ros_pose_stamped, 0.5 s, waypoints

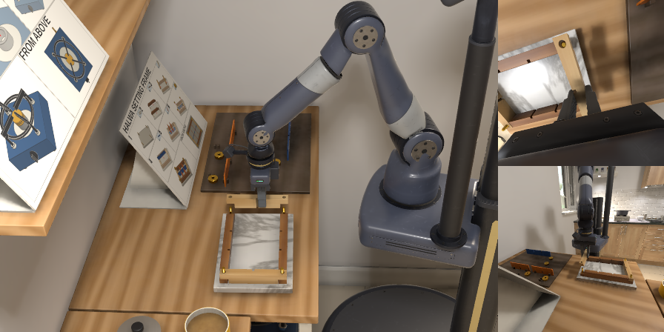R 414 189 938, 0 -1 -100, 29 -96 0, 19. Base. Camera -83 1519 2138, 29 -74 -61, -94 -34 -4
pose: {position: {x: 0.4139, y: 0.1889, z: 0.9382}, orientation: {x: 0.989, y: 0.145, z: -0.002, w: 0.003}}
gripper: {position: 0.0189}
base: {forward: 0.0000, left: 0.0000, turn_left: 0.000}

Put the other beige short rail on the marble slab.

pose: {position: {x: 0.4117, y: 0.1924, z: 0.9318}, orientation: {x: 0.989, y: 0.145, z: -0.003, w: 0.001}}
gripper: {position: 0.0000}
base: {forward: 0.0003, left: -0.0001, turn_left: 0.000}
